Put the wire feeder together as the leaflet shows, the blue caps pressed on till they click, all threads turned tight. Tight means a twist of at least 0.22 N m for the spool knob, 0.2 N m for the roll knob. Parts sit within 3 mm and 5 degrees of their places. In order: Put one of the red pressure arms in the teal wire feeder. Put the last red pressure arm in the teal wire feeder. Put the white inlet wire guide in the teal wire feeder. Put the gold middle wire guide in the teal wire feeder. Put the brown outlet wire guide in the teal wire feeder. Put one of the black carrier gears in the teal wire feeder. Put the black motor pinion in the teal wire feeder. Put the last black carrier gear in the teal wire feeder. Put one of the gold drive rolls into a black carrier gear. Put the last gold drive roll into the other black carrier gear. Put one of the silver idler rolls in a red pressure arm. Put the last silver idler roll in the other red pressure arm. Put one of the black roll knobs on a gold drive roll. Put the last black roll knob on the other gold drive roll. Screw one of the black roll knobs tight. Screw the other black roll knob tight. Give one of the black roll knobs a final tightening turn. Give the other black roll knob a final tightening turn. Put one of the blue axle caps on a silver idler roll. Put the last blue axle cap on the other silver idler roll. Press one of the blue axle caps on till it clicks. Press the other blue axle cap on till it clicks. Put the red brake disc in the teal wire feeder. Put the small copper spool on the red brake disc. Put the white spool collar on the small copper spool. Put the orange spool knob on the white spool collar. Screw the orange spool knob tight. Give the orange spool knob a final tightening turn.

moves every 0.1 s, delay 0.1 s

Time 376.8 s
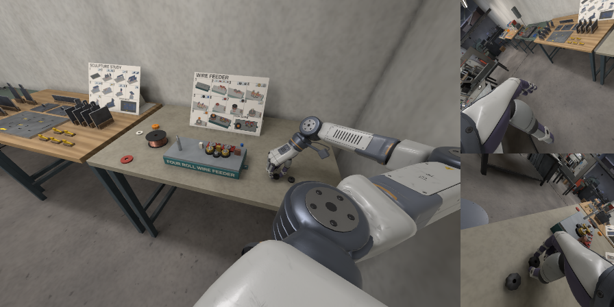C540 R542624365499600500402499481011t515527625i516563625m507544573r490540565l479540558e605561304 L347485224500600500581500441096t515512623i521394624m504394625r487393622l472396602e403495167 E445540

R498487501500499500500i502483495m500500497r500500497
R493474503500498500500m500500497r500500497l501500498
R478462509500495500500m500500497r500500497l500500498
R462458516500492499500m500500497r500500497l500500498
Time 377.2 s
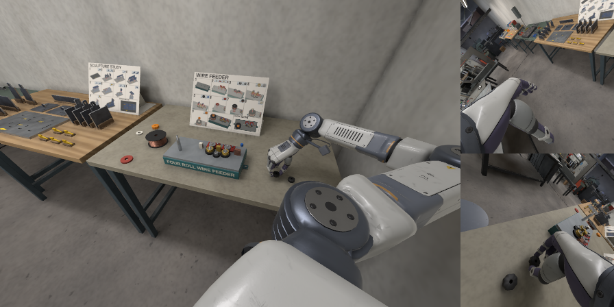C540 R540618366499600500402499479010t515529624i515563626m507544569r490540561l479540556e604559307 L347485224500600500581500441096t515512623i521394624m504394625r487393622l472396602e402495167 E445540

R448461523500489499500
R440468527500488500500i503482494m500500497r500501497l500501498
R436476528500488500500
R435482528500489500500m500500497l500501498
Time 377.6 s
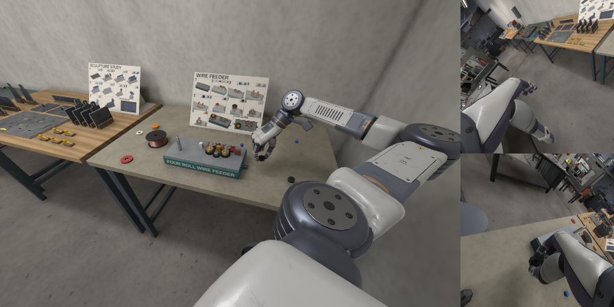C540 R520603375500600500406500465010t515529624i515563626m507544565r490540558l478540553e593557329 L347485224500600500581500441096t515512623i521394624m504394625r487393622l472396602e403495167 E446540

R438488526500490500500
R445494523500492500500m500501498r500501499l500501499
R458500518
R472504512501497500500
